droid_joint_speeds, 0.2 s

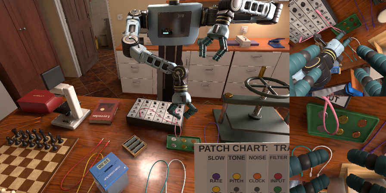R joints 71 7 -95 66 53 -62 -28, 592 16 892, 43 6 -90, -14 99 0, 20, tips 19 -18 109, 19 18 109, -19 18 109, -19 -18 109. L joints 95 62 -78 127 -89 77 114, 439 139 1146, 32 -30 -90, 68 73 0, 48, tips 19 32 131, 19 -32 131, -19 -32 131, -19 32 131. Torso joints 773. Base. Camera 1154 -99 1402, -83 -8 -56, -7 100 -5

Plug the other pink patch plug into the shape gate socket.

[-0.01, -0.01, 0.00, -0.02, 0.00, 0.01, 0.00, 0.82, 0.000, 0.000, 0.000, 0.000, 0.000, 0.000, 0.000, 0.000, 0.000, 0.000, 0.000, 0.000, 0.00, 0.00, 0.00, 0.00, 0.00, 0.00, 0.00, 0.57, 0.000, 0.000, 0.000, 0.000, 0.000, 0.000, 0.000, 0.000, 0.000, 0.000, 0.000, 0.000, 0.000, 0.000, 0.000, 0.00]
